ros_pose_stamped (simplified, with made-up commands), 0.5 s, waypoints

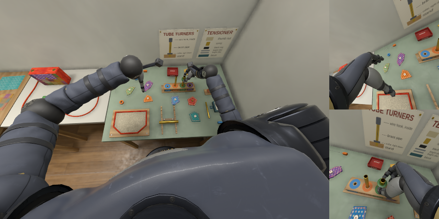R 550 -322 919, 18 39 -90, 91 -42 0, 18, tips 15 23 125, 15 68 126, 7 44 68, -10 42 60, -21 41 54. L 518 -28 1036, 0 0 -100, -100 0 0, 96, tips 15 12 123, 21 -106 124, 4 -106 125, -13 -107 122, -28 -104 102. Base. Camera 108 -21 1500, 41 -14 -90, -33 -94 0
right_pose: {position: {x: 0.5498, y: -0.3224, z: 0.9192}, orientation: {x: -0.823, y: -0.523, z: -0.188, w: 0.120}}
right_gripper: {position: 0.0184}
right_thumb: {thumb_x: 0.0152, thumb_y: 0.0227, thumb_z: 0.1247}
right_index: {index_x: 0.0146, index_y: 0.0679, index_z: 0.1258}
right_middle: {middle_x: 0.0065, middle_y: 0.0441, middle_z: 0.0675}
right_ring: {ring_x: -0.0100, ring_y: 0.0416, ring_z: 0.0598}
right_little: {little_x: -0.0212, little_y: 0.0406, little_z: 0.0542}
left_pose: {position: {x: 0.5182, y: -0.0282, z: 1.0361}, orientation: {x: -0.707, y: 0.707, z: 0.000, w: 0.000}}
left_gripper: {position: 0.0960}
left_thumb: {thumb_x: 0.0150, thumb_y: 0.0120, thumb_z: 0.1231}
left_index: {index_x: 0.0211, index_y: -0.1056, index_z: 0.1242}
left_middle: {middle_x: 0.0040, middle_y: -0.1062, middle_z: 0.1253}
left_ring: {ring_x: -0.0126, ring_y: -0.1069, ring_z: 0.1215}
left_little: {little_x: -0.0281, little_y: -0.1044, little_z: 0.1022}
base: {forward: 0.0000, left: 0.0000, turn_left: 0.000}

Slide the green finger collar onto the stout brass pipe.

right_pose: {position: {x: 0.5496, y: -0.3222, z: 0.8578}, orientation: {x: -0.823, y: -0.523, z: -0.189, w: 0.119}}
right_gripper: {position: 0.0032}
right_thumb: {thumb_x: 0.0152, thumb_y: 0.0252, thumb_z: 0.1242}
right_index: {index_x: 0.0150, index_y: 0.0654, index_z: 0.1253}
right_middle: {middle_x: 0.0065, middle_y: 0.0442, middle_z: 0.0672}
right_ring: {ring_x: -0.0101, ring_y: 0.0417, ring_z: 0.0591}
right_little: {little_x: -0.0208, little_y: 0.0407, little_z: 0.0538}
left_pose: {position: {x: 0.5184, y: -0.0282, z: 1.0361}, orientation: {x: -0.707, y: 0.707, z: 0.000, w: 0.000}}
